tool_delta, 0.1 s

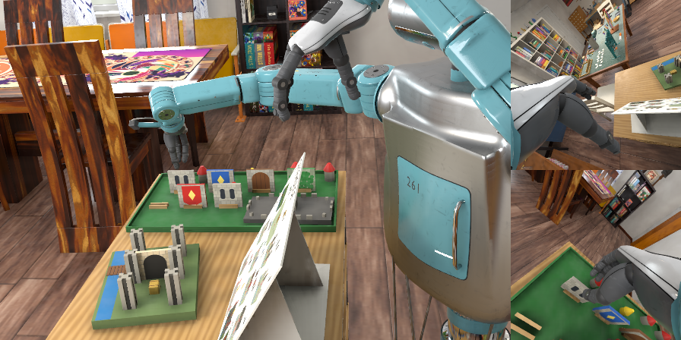R -261 633 1566, 0 100 0, 14 0 99, 29, tips 15 25 125, 21 69 125, 5 68 125. L 67 260 828, 0 100 0, 90 0 44, 96, tips 15 12 123, 21 -106 124, 4 -106 125. Base. Camera 734, -3 40 92, 100 8 0

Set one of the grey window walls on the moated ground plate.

R500500502500500500501t500500500i500500500m500499500 L500500500 B500500500
